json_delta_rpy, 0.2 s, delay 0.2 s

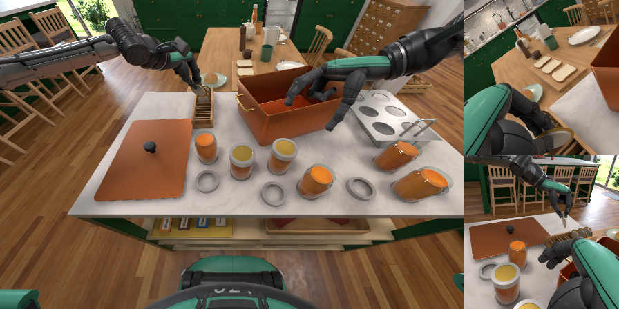R 425 -166 212, -34 46 -82, 64 75 16, 84, tips 15 -3 124, 24 97 126, 7 96 125, -10 40 66, -21 39 59. L 646 122 158, 22 -22 -95, -93 26 -28, 0, tips 15 -40 124, 24 -53 126, 6 -54 125, -10 -40 58, -21 -39 53. Base. Head 0 43. Camera 149 0 417, 61 0 -79, 0 -100 0

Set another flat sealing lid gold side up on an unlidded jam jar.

{"right": {"position": {"x": -26.2, "y": 13.1, "z": 12.2}, "rotation": {"roll": -3.8, "pitch": -5.5, "yaw": 7.9}}, "left": {"position": {"x": -23.6, "y": -0.3, "z": 0.1}, "rotation": {"roll": -3.7, "pitch": -4.9, "yaw": -7.9}, "little": {"little_x": -0.4, "little_y": -0.9, "little_z": -0.9}}}
